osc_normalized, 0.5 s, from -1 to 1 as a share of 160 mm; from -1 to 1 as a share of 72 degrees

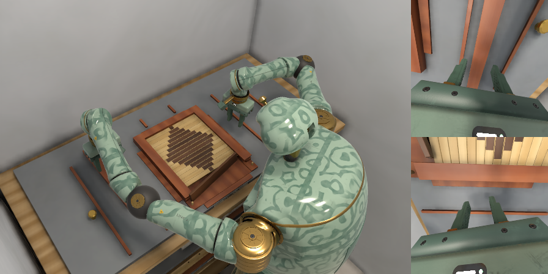R 409 -264 98, 0 0 -100, 100 -10 0, 40. L 680 165 105, 0 1 -100, 31 95 1, 52. Base. Camera 41 663 1137, 31 -58 -76, -85 -52 5

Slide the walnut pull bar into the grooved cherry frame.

[-0.065, 0.302, 0.000, 0.000, 0.001, -0.008, 0.27, 0.000, 0.000, 0.000, 0.000, 0.000, 0.000, 0.06, 0.000, 0.000, 0.000]
